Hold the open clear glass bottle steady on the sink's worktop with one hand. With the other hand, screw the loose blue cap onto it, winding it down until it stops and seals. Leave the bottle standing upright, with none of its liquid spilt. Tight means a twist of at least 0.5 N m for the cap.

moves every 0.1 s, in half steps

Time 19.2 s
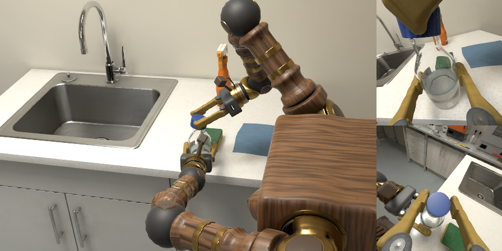C531 R497690578412546487486501599044e534602545 L501715581512517598599499487068e487679456

R500508500502500489500
R500512500504500479500
R501516499503500473500
R503518500505500472500
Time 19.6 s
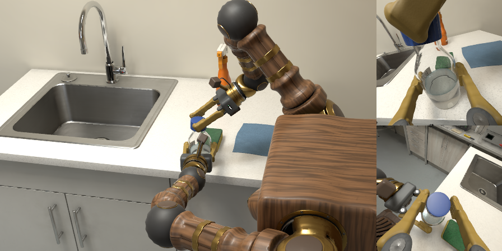C531 R497693578418556488487501599044e532602540 L501715581512517598599500487068e487679456

R503516500505500477500
R504510501502498486500
hold
R506502500500500497500
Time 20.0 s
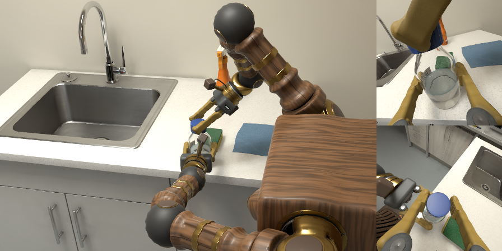C531 R497694578423563489486501599044e530602536 L501715581512517598599500487068e487679457

hold
hold
hold
R504500501500500500519
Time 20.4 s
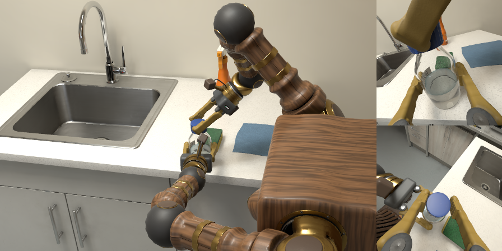C531 R497694578423563489486500599043e530602536 L501715581513517598599500487068e487679457

Re477518495
hold
hold
R504498498501498496500
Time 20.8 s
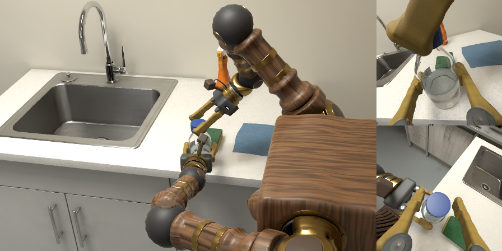C531 R497695578423563489486501599063e529603535 L501715581512517598599500487068e487679457

R506500500505492489500
R507502498509486478500
R508504500515480470500
R508506500517478464500
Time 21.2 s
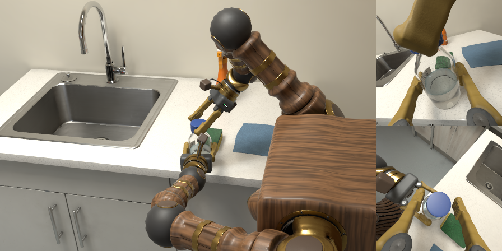C531 R497695578433573487478497598063e528603531 L501715581512517598599500487068e487679457

R508506500517476461500
R508506500517476461500e473520461
R510506501517474461500e488508475
R510504501517474461500e498500484
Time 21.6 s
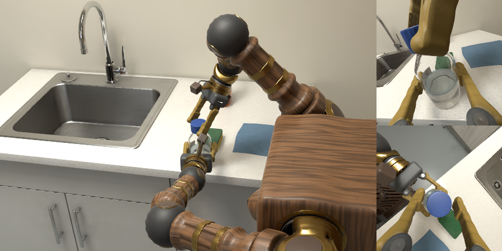C531 R498697578453587486463495593063e526604523 L501715581513517598599500487068e487679457

R510504501520474461500e498502487
R509502503520476461500e494506489
R509502503519476463500e487510491
R509502503517476461500e481514494
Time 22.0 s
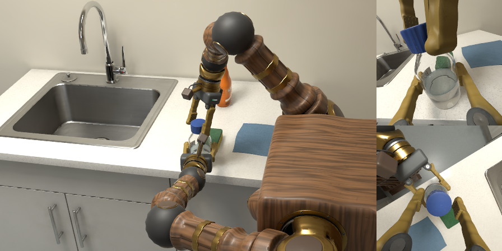C531 R499697578476597491449495586063e528602520 L501715581513517598599500487068e487679457

R510502501517474461500e477520495
R508502500517476464500e471526492
R507502501515480470500
R507500501512466478500
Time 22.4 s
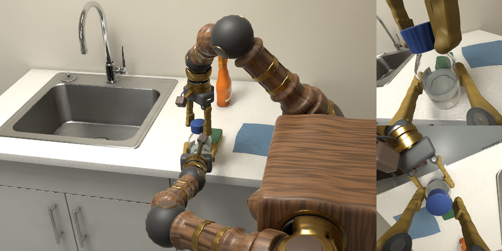C531 R500698578496600498437499578063e527603517 L501715581512517598599500487068e487679457

R506500500507434487500
R506498500504402496500
R506498500500384500500
R506498500499380501500
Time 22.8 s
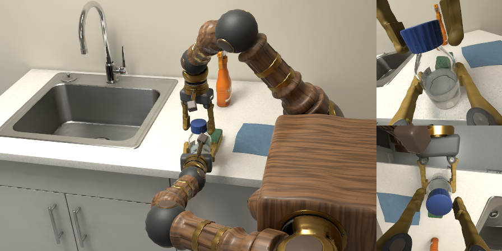C531 R500698578500600500406500534063e530601519 L501715581513517598599500487068e487679457

R503498500499380501500
R503498500500380500500
R503498500500380500500
R504498498500380500500
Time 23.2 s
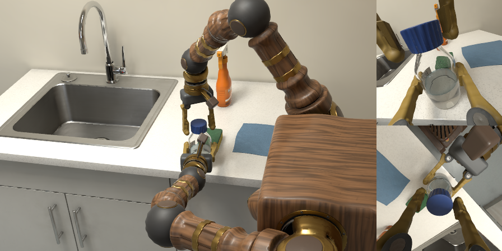C531 R500698578500600500407500464063e538596528 L501715581513517598599500487068e487679457

R503498500500380500500
R503498500500378500500e510504559
R503498500500378500500
R504498498500378500500
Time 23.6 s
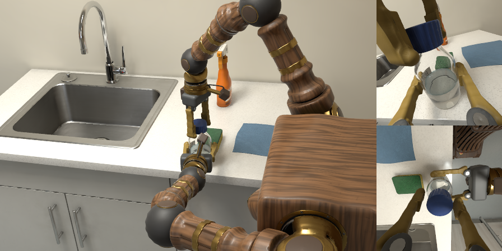C531 R500698578501600500453500412063e545593536 L501715581513517598599500487068e487679457

R504498498499380501500
R504498498499402501500
R503498500500440500500
R503498500500474500500
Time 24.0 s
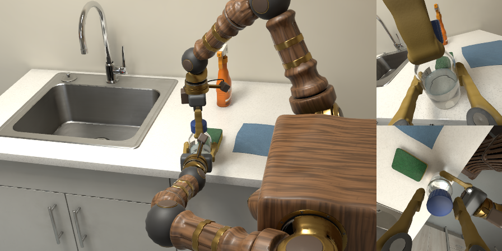C531 R500698578500600500503500400063e551592545 L501715581512517598599500487068e487678457

hold
R504498498500500500460
R504498498500500500460
R503498500500500500460
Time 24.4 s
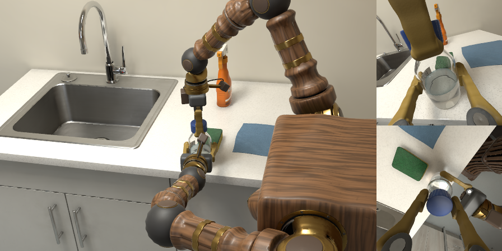C531 R500698578500600500504500400045e552592545 L501715581512517598599500487068e487679457

R503498500500500500460
R503498500501500501490
R503498500501500501490
R503498500501500501490
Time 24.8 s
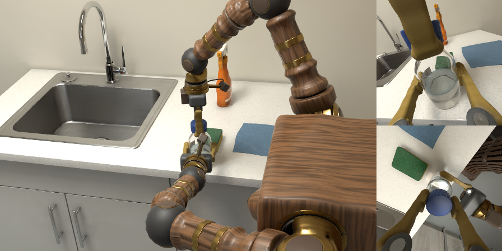C531 R500698578500600500504500400045e552592545 L501715581512517598599500487068e487679457

hold
hold
hold
hold
